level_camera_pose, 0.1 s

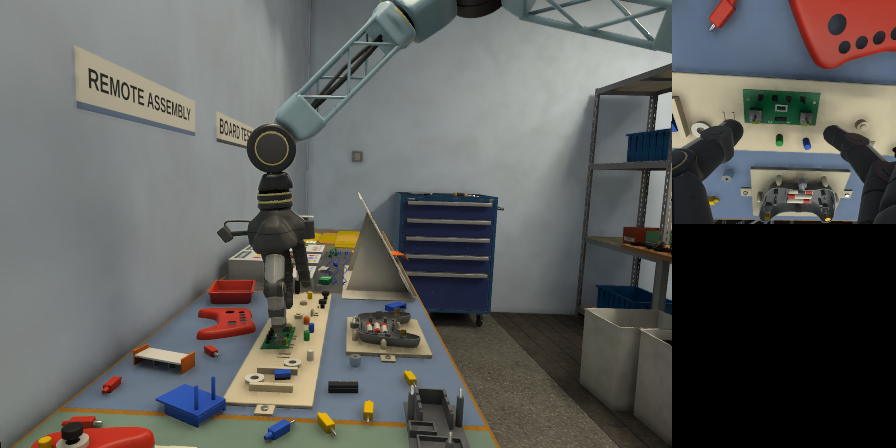R -88 238 764, 9 100 2, 2 -2 100, 87, tips 0 -56 176, 30 125 157, 0 54 178, -30 122 159. Camera 1103, 0 11 99, 100 -3 0
R478559441509600502502498600087t500500500i500500500m500500500r500500500

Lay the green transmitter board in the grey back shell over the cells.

R478560441508600502502497600087r500503497
